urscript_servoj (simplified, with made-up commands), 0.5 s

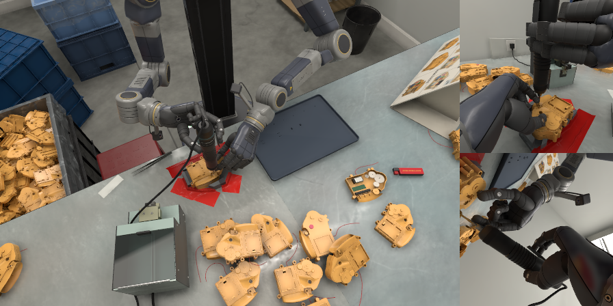R joints 56 9 -38 106 91 -69 -160, 517 -148 185, 96 27 7, -27 96 -1, 38, tips 18 21 125, 23 75 125, 7 73 126, -10 43 56, -22 42 51. L joints 28 43 -87 88 24 -20 65, 504 -131 55, 5 -75 -66, -91 24 -34, 13, tips 16 -27 124, 15 -66 126, 6 -43 74, -10 -41 67, -21 -39 60. Torso joints 489. Base. Camera 883 -178 738, -50 11 -86, 28 96 -4
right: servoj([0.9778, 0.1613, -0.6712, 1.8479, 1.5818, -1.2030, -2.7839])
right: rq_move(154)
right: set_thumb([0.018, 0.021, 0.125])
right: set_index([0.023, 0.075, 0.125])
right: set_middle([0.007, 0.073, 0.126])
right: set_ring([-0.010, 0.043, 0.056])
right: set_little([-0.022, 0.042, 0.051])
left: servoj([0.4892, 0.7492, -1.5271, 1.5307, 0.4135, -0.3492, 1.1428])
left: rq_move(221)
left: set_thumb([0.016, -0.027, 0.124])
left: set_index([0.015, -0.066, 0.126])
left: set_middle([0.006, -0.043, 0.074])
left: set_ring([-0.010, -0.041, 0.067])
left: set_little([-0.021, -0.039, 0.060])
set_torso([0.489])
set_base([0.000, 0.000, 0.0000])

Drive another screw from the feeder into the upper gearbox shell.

right: servoj([0.9901, 0.3562, -0.5998, 1.8464, 1.6652, -1.2405, -2.6183])
right: rq_move(194)
right: set_thumb([0.017, 0.032, 0.123])
right: set_index([0.023, 0.069, 0.124])
right: set_middle([0.006, 0.068, 0.124])
right: set_ring([-0.010, 0.043, 0.057])
left: servoj([0.4860, 0.7455, -1.5271, 1.5232, 0.4081, -0.3485, 1.1401])
left: rq_move(205)
left: set_thumb([0.009, -0.020, 0.125])
left: set_ring([-0.010, -0.041, 0.066])
set_base([0.000, 0.000, 0.0001])
